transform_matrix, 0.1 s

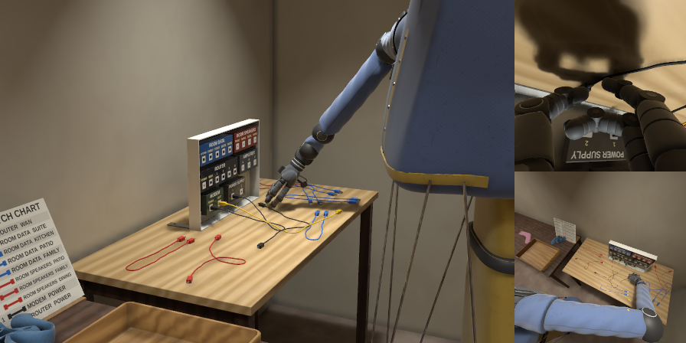R 556 -887 851, 60 11 -79, -18 98 0, 0, tips 0 -29 171, 15 11 178, -15 -25 119. Base. Camera 290 1586 1573, 12 -96 -23, -99 -13 0
matrix: -0.779 -0.185 0.599 0.556 -0.149 0.983 0.109 -0.887 -0.609 -0.004 -0.793 0.851; gripper: 0.000; thumb: 0.000 -0.029 0.171; index: 0.015 0.011 0.178; middle: -0.015 -0.025 0.119
base: 0.000 0.000 0.000

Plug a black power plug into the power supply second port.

matrix: -0.781 -0.185 0.597 0.535 -0.150 0.983 0.109 -0.893 -0.607 -0.004 -0.795 0.847; gripper: 0.002; thumb: 0.000 -0.028 0.171; index: 0.015 0.018 0.178
